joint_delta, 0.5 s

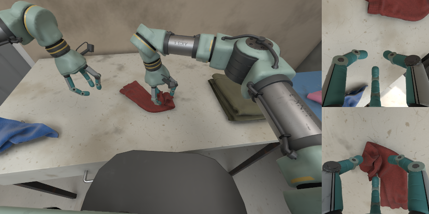R joints 94 1 -93 77 -134 124 112, 517 19 844, 4 -22 -98, -16 96 -22, 61, tips 0 -38 146, 33 19 146, -33 19 147. L joints 108 57 -102 98 -99 99 -82, 491 297 897, 0 -26 -97, -1 -97 26, 39, tips 0 28 146, 24 -14 147, -24 -14 146. Torso joints 230. Base. Head 3 50. Camera 103 6 1261, 64 3 -77, 5 -100 0

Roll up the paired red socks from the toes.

R461609618572548443502499t500500500i500500500m500499500 L500500500500500500500501t500500500i500499500m500500500
